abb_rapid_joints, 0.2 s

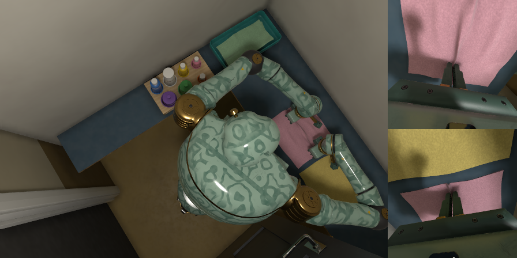R joints 67 60 -83 127 -146 99 -35, 363 -244 15, 0 1 -100, -95 31 0, 4. L joints 89 -3 -104 82 108 -90 7, 419 -81 15, 0 0 -100, -95 31 0, 5. Torso joints 287. Base. Camera -96 83 1472, 12 10 -99, 65 -76 1
T_ROB_R: MoveAbsJ [66.7,60.3,-83.0,127.4,-146.1,99.1,-34.9], vmax, fine, tool0;
T_ROB_R: g_MoveTo 4.4;
T_ROB_L: MoveAbsJ [88.7,-3.5,-104.3,82.1,107.5,-89.9,6.8], vmax, fine, tool0;
T_ROB_L: g_MoveTo 4.9;
Set_torso [287.0];
Set_base [0.0,0.0,0.0];

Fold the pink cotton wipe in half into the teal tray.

T_ROB_R: MoveAbsJ [66.6,60.3,-83.0,127.1,-146.2,98.9,-35.0], vmax, fine, tool0;
T_ROB_R: g_MoveTo 6.1;
T_ROB_L: MoveAbsJ [88.6,-3.5,-104.3,81.9,107.4,-89.9,6.7], vmax, fine, tool0;
T_ROB_L: g_MoveTo 4.1;
